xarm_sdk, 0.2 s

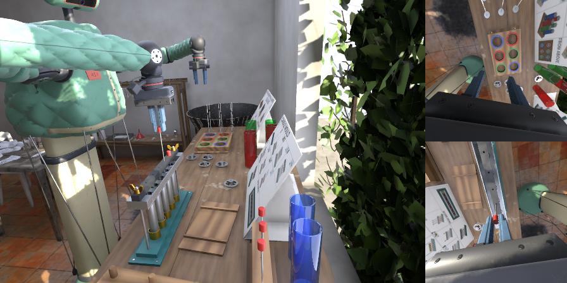R 565 -287 311, 1 1 -100, -99 -12 -1, 12. L 465 433 369, 0 0 -100, 96 -27 0, 50. Camera 946 -962 510, -28 90 -32, 96 27 -7
right.set_servo_cartesian([565.0, -286.7, 310.7, -179.3, 0.6, -83.4])
right.set_gripper_position(95)
left.set_servo_cartesian([464.6, 433.4, 369.2, 180.0, 0.0, 74.2])
left.set_gripper_position(389)

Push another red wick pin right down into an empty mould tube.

right.set_servo_cartesian([565.1, -286.8, 273.6, -179.1, 0.7, -83.4])
right.set_gripper_position(4)
left.set_servo_cartesian([464.5, 433.4, 369.0, 180.0, 0.0, 74.2])
